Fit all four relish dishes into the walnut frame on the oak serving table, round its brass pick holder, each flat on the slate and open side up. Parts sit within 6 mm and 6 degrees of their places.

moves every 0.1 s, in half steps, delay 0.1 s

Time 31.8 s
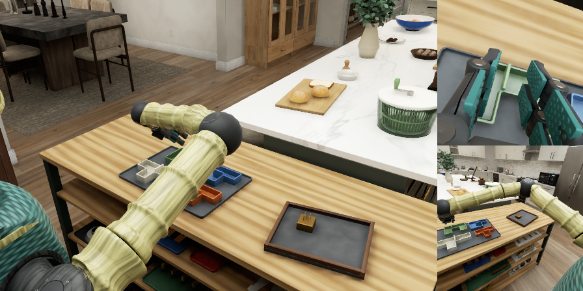C529 R454683604544571555578500438032e498617477

hold
R505510504
R512526511
R519544519
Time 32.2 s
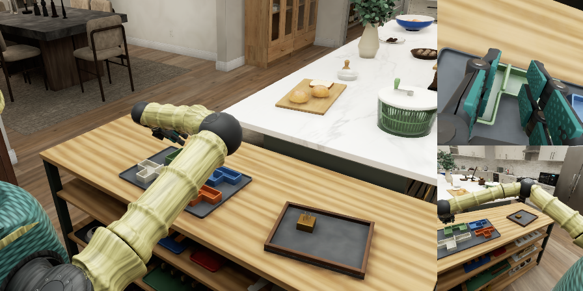C529 R454684605544571555578500438032e499618477

R521554522500502500500
R519550521
R514540517
R509528511
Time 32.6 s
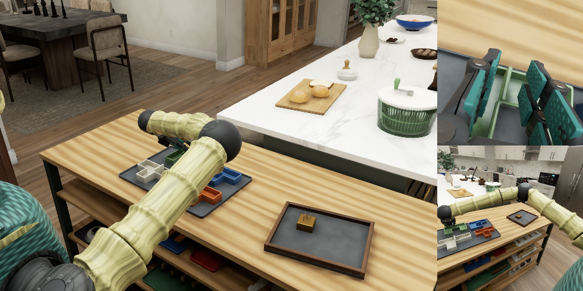C529 R459695610544571555578500437032e498625480

R507520507
R503510505
hold
hold
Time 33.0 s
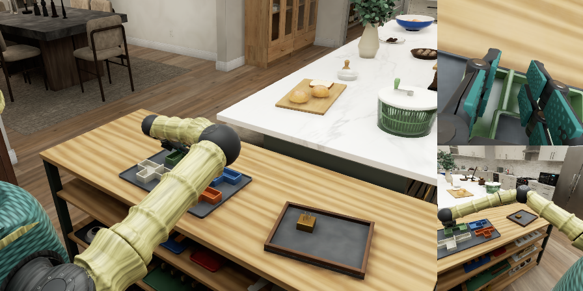C529 R460700612544571555578500437032e497628481

R501498497500500500468
hold
R500500500
hold
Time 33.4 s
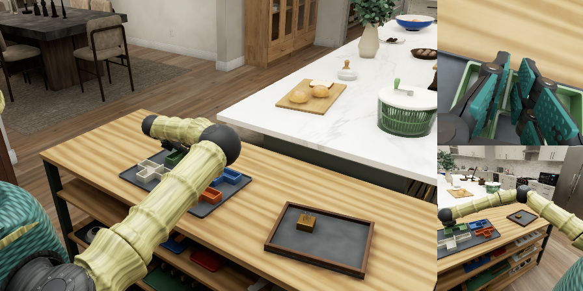C529 R460700611544571555578500437005e498628481

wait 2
R500498500
R500488500
R500474500
R499454498
R497444499
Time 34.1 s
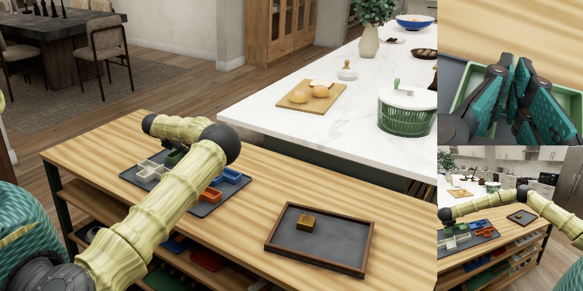C529 R460697612544571555578500437005e498626481

R497446499
R500458500
R500476500
R500492500
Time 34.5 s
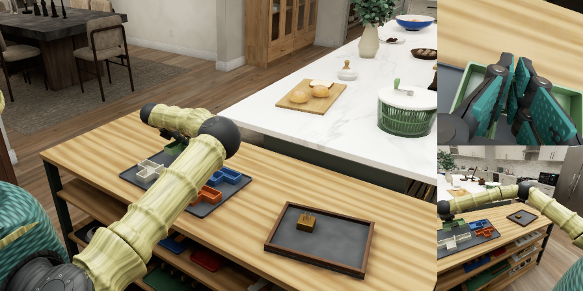C529 R460687611544571555578500437005e498621479

hold
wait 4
R501498497
hold
hold
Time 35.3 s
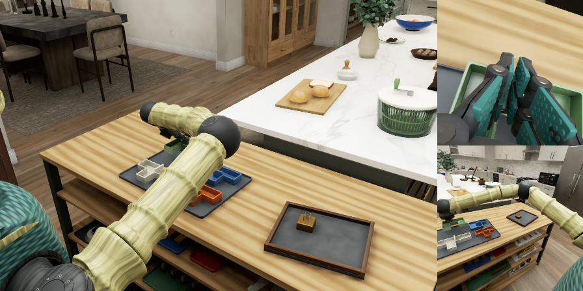C529 R460686611544571555578500437005e498621479

hold
R509484485500494500500
R524472468500486500500
R543464446500478500500e576482434
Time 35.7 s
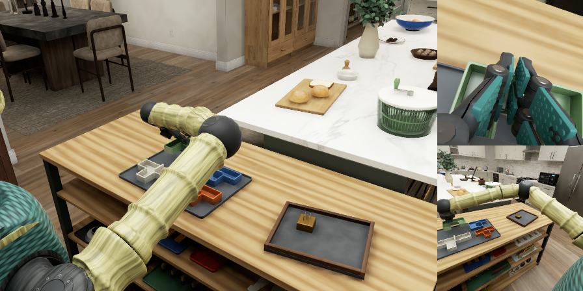C529 R461685610543571556579500439005e499620477

R554468429498472501500e595486412
R560476420498468501500
R564484418498464501500
R564492418497462499500
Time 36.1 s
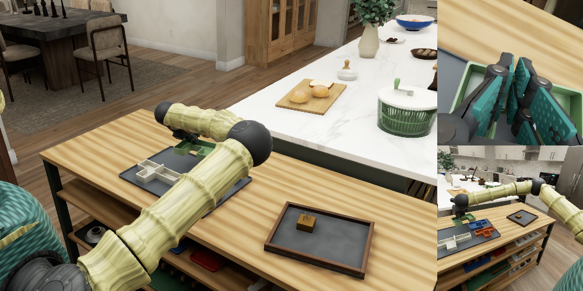C529 R472679596531571563590500456005e519616459

R562498419497462499500
R562498419498462501500
R559496421498462501500
R558498424500462500500e558526388
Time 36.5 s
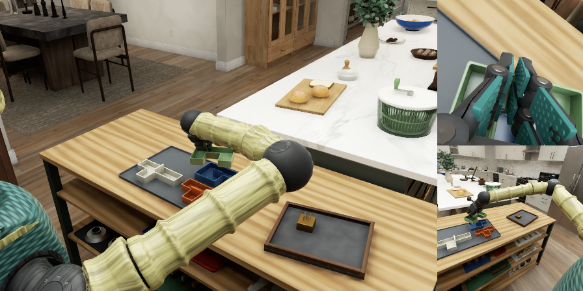C529 R486678578512571569599500483005e537618434

R556500425500462500500e550530394
R555500426497462499500e543532398
R555498426497462499500
R553498427500462500500
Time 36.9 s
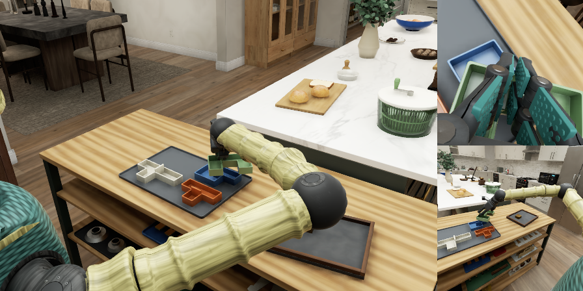C529 R499678562492571570599499511005e548624410

R556498428500462500500
R556500428500460500500
R555498426500460500500
R555498426497462499500
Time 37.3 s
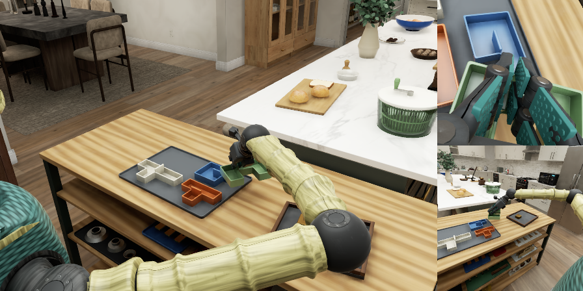C529 R511678546473571565592499539005e554633390

R556498425497462499500
R558498424500462500500
R562500419500462500500e504536452
R563498416500460500500
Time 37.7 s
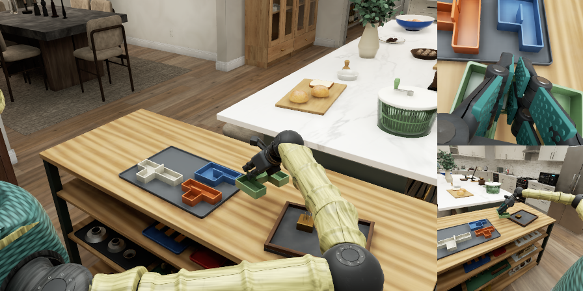C529 R523678529456571555577499563005e556641377

R564498415499462498500
R564498415499464498500
R564500415498466501500
R558512424498470501500
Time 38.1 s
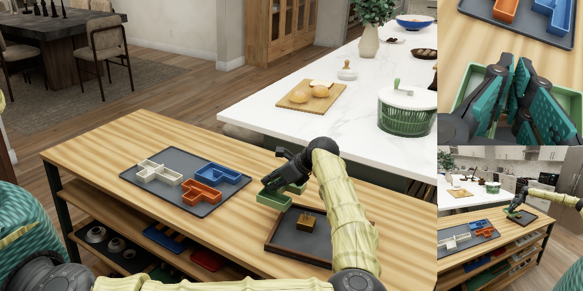C529 R538678510442571541557499582005e556646367

R546524439499478498500
R527528461499488498500
R515526479
R505516492
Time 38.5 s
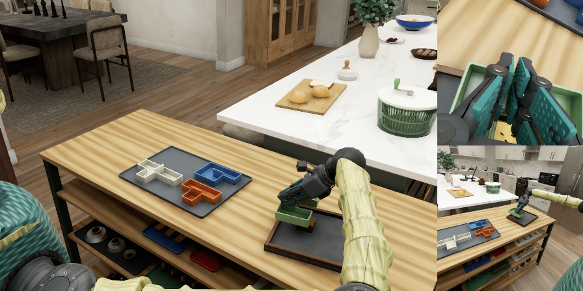C529 R548683497436571531543499590005e556648362

hold
R499498498
hold
R498496501
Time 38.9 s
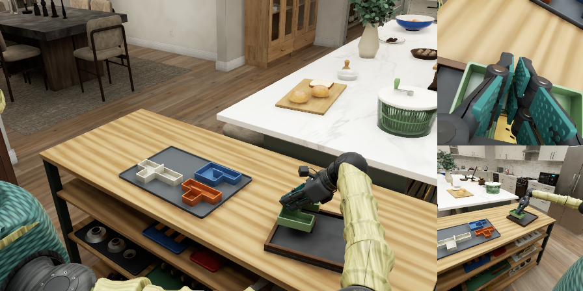C529 R549685496436571530542499591005e556649361

hold
R497496502
R495496503
hold
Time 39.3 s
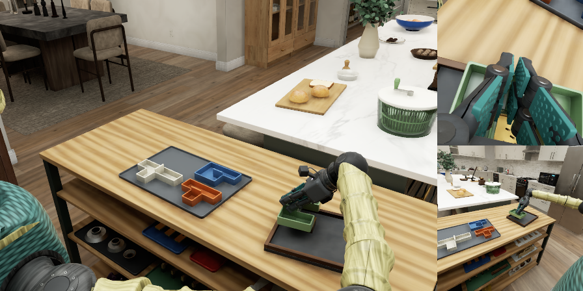C529 R549685496436571530542500591005e556649361

hold
R499496498502500499500
hold
R498500501
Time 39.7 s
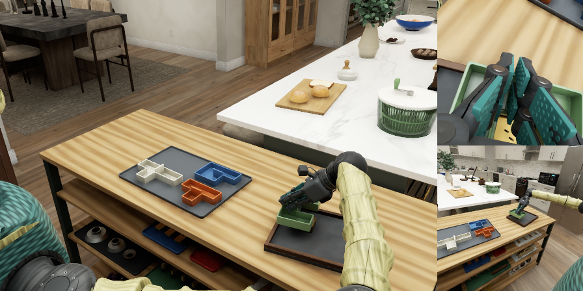C529 R549685496436571530542499591005e556649361

R498506501500500500500
R497512499
R497516499
R497518499500500500500
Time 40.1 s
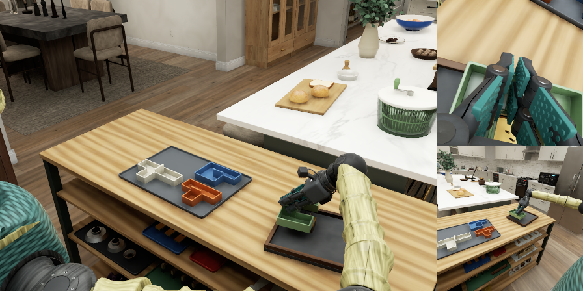C529 R548686496436571530542499591005e556649361

R498520501
R500522500
R499520498
R497518499
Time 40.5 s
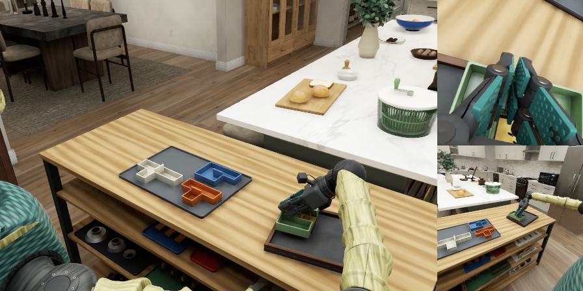C529 R548692496436570530542499591005e556650361

R498518501
R498514501
R500506500
hold
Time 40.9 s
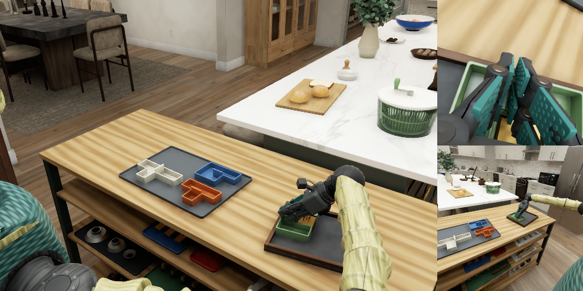C529 R548696496436570530542499591005e556652361

hold
R497498499
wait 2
R499500498
hold
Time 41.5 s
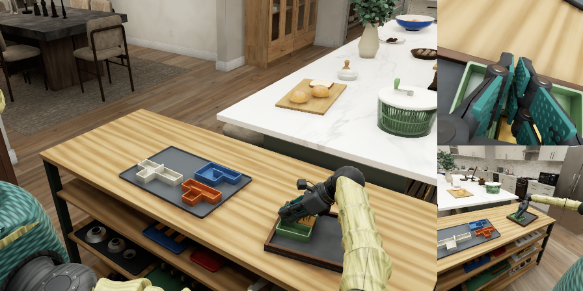C529 R548696496436570530542499591005e556652361

hold
R499500498500498500525
hold
R499500498
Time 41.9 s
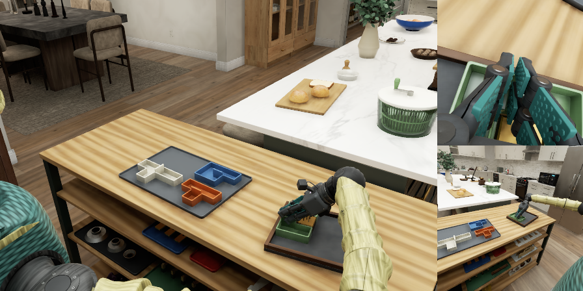C529 R548696496435570530542499591009e556652361

hold
R497498502
hold
R500492500
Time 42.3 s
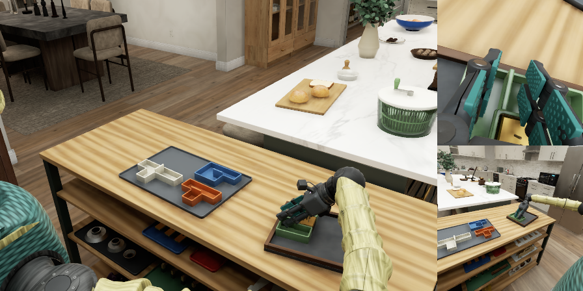C529 R548696496435570530542499591031e556652361

R503474498
R503450498499498498500
R503428501497492495500
R487422513497486492500e502480532
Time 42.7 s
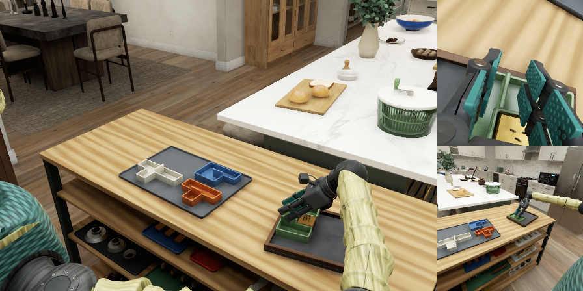C529 R549689495436571529540499592031e556650361

R456436536496482491500
R432458549494478487500
R418476558496476486500
R415486560497476485500
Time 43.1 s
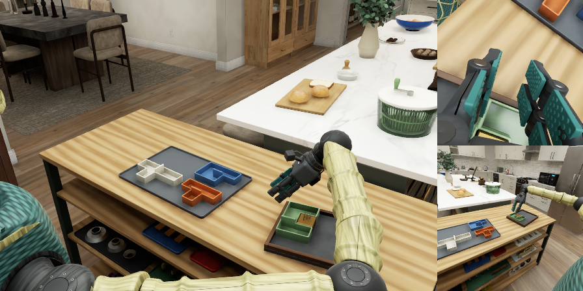C529 R539677503439577517526499596031e556645372

R416492562497474485500
R416494562497472485500
R413494564498472482500
R412494562500472481500e479476597
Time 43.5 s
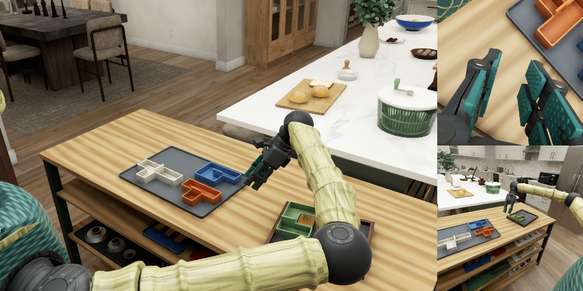C529 R520675517446584504506500600031e555639391

R415494560501470483500e475480597
R416498562501470483500e471480598
R414500563502470482500
R413500561505470482500
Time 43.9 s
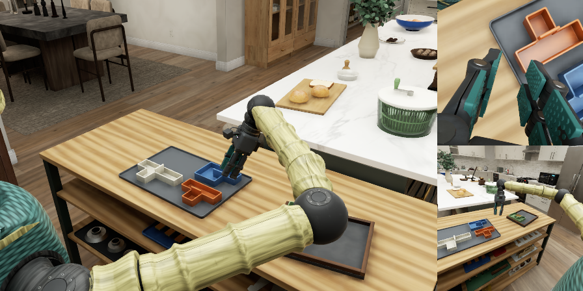C529 R502675531458591493483500599031e549634413

R416498562505470482500
R416500562507470481500
R414504563508470483500
R414504563509470485500
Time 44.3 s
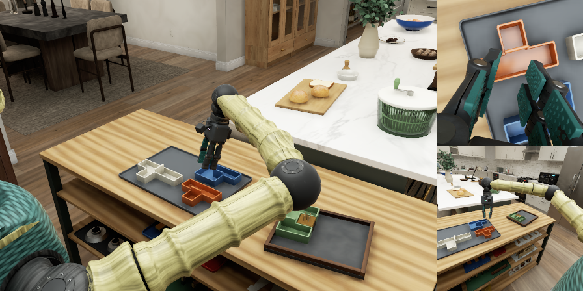C529 R483675544473596489461500592031e540628434

R416504562509472485500
R416506562510472486500
R414508563510474486500
R417508563511476488500
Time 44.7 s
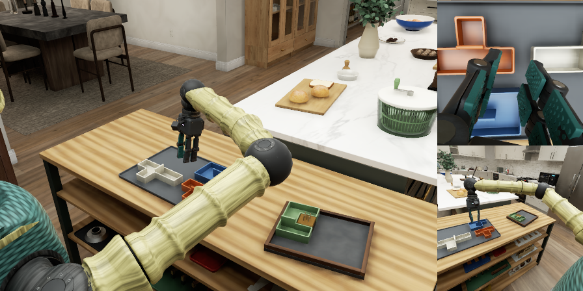C529 R466676556485598490443500582031e527624453

R416508562511474488500e435498569
R418508561510476489500
R419508560511480491500
R430506550510482493500
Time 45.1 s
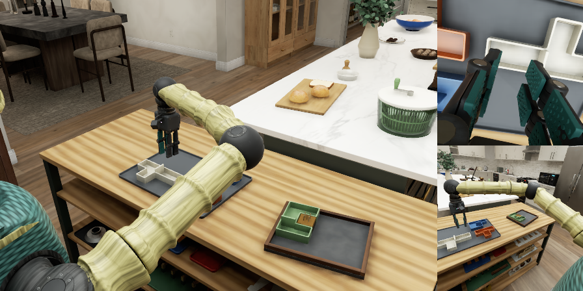C529 R446678572497600495427501569031e512623469

R447504539508486495500
R469502525
R488500510503498501500
hold
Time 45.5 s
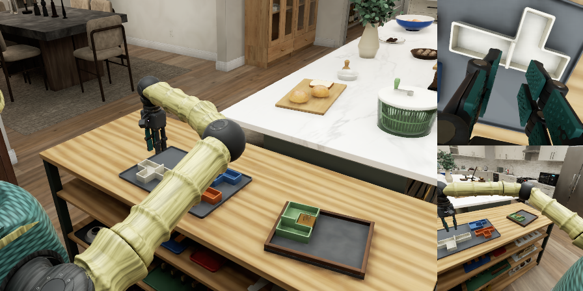C529 R436679579500600499422501562031e501623478

hold
hold
hold
R503500501
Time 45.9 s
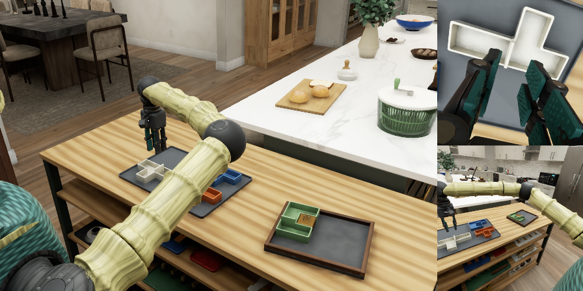C529 R436679579500600500422500562031e501623477

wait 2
R500500500
hold
R500502500
R499514498
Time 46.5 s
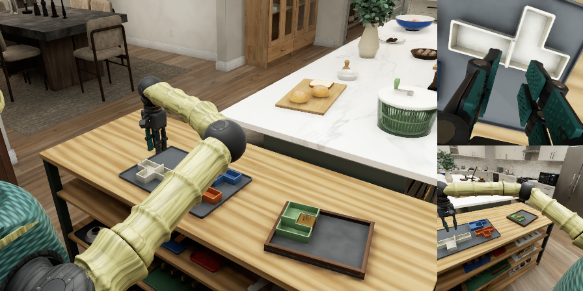C529 R436679580500600500422500562031e501623477

R498532497
R498552497
R498566497
R499564498
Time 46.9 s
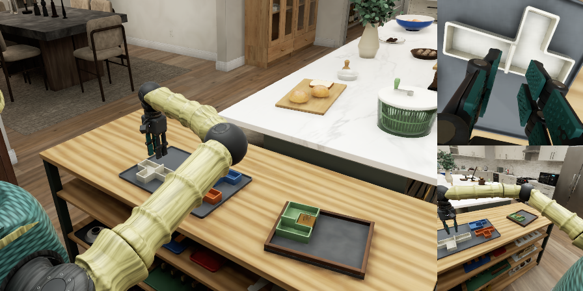C529 R436686579500600500422500562031e502626478

R500552500
R499536498
R499524498
R499514498
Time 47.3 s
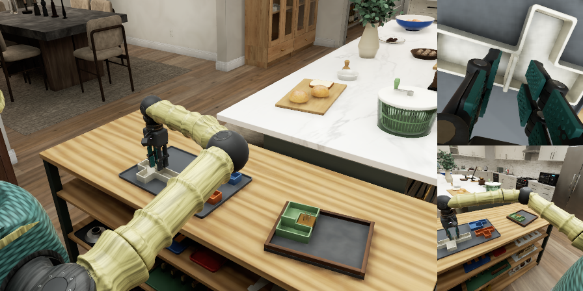C529 R436698579500600500422500562031e503631478

hold
R500500500
R500500500500500500469
hold
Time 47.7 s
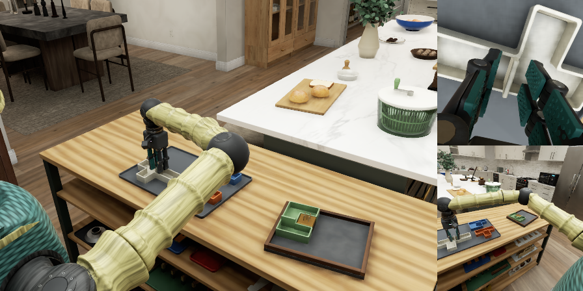C529 R436700579500600500422500562031e503632478

hold
hold
R498498501
hold
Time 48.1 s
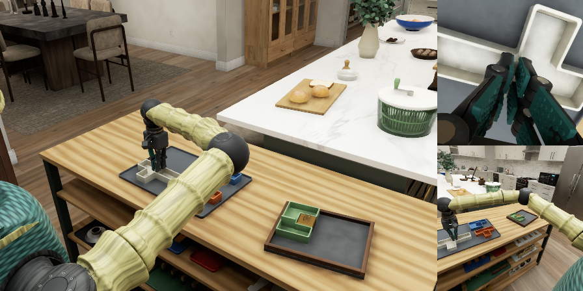C529 R436700579499600500422500562006e503632478

R500492500
R499482498
R499466498
R500450500
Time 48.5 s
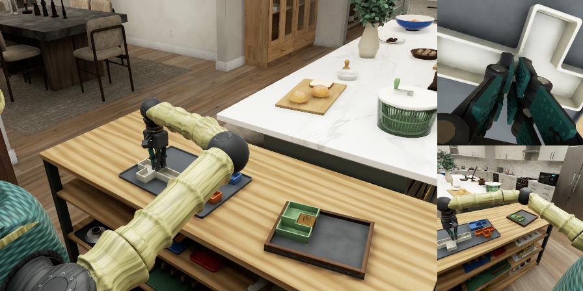C529 R436698579500600500422500562006e503632478

R500444500
R498448501
R498464501
hold
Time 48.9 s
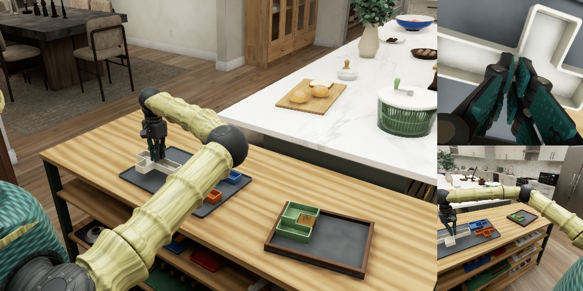C529 R436688579500600500422500562006e502626478

R500496500
hold
hold
R513484487500508500500
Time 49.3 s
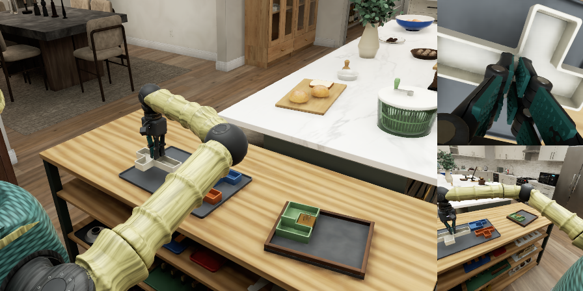C529 R436686579500600500422500562006e502625478

R529472474500516500500
R543466460501526502500
R554470451500532500500
R561476446500536500500e555486445
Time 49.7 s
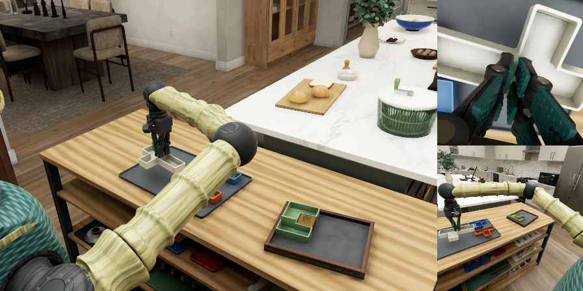C529 R443681572500600501432499573006e508622472

R562482445498536501500
R561490446498536501500
R557494449500538500500
R554496451500538500500
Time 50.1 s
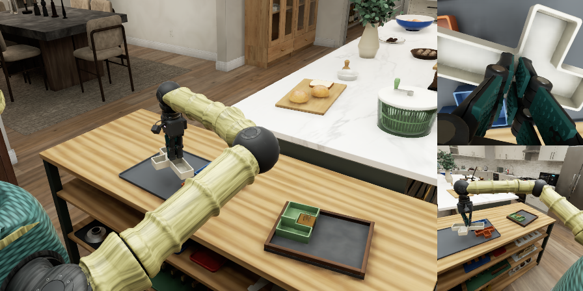C529 R457678561500600501455499589006e520619459

R556498450498538501500
R554498451498538501500
R553496453497536499500
R550496456499536498500
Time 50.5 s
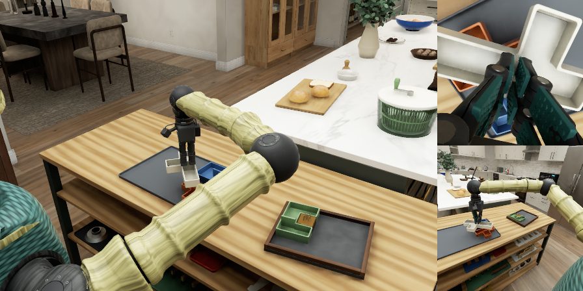C529 R469678550500600501483499599006e529617446

R548498457500538500500
R548498457500536500500
R548498457500536500500e529506450
R547498458500538500500e528506448
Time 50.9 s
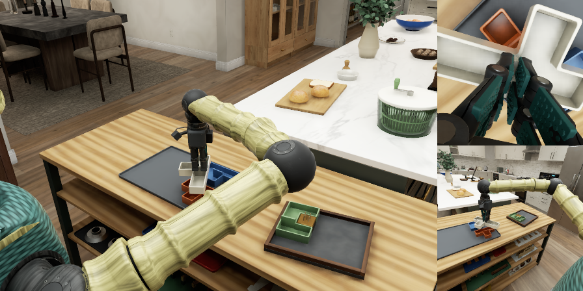C529 R480678540500600501511499599006e536616434

R547498455498538501500
R547496458498536501500
R547498458500536500500
R547498458500536500500
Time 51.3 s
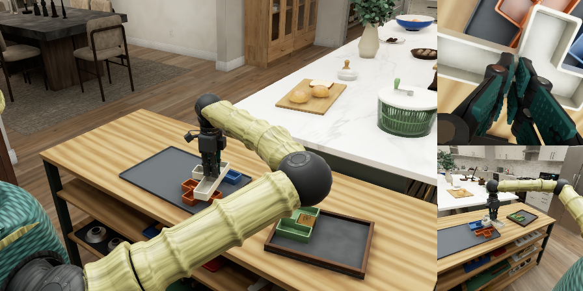C529 R490678531500600500539500592006e542617423

R547496458500536500500
R547496458500538500500
R547498458500538500500
R547498458499536498500
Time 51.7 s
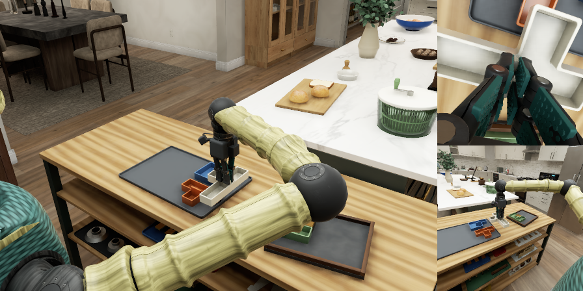C529 R501678521500600501564500577006e546617410

R547498458499536498500
R547498458500538500500e516512447
R545496456500536500500
R547498455500536500500
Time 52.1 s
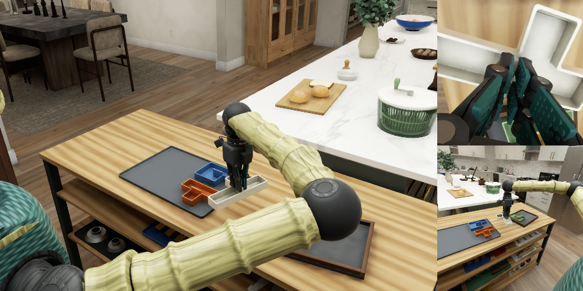C529 R512678512500600500583499556006e549618398

R550498456500538500500
R550496456500538500500
R550496456500536500500
R552498455500536500500
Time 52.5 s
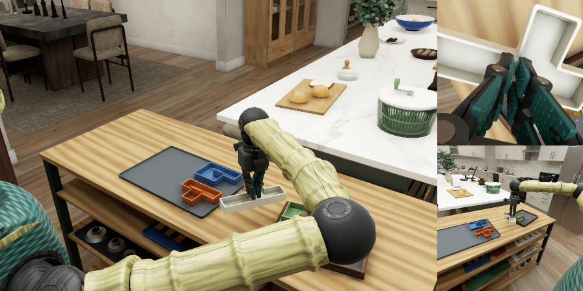C529 R523678502500600501595500530006e552620385

R552498452497538499500
R552498452499538498500
R554496451500536500500e505524445
R556498447500536500500
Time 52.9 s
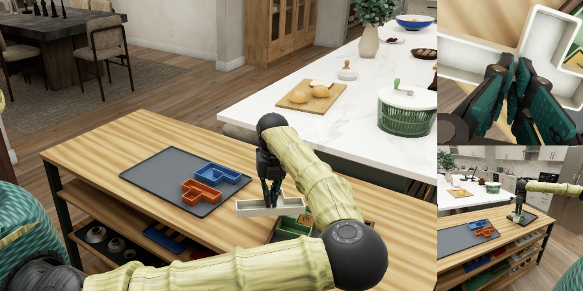C529 R535678491500600500600500501006e553623373

R559498447500536500500
R562498445499538498500
R562500445499536498500
R557512449500532500500
